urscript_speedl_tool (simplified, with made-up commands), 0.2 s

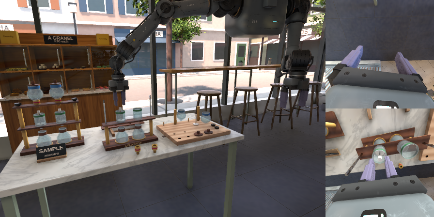R -234 223 996, -1 100 0, 90 1 43, 30. L 601 214 865, 0 100 0, 98 0 21, 94. Base. Camera 1181, 0 25 97, 100 2 0

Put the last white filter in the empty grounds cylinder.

right: speedl(in_tool([0.041, 0.074, -0.054, 0.00, 0.00, 0.00]), a=5)
right: rq_move(173)
left: speedl(in_tool([0.000, 0.000, 0.000, 0.00, 0.00, 0.00]), a=5)
left: rq_move(0)
set_base([0.000, 0.000, 0.00])
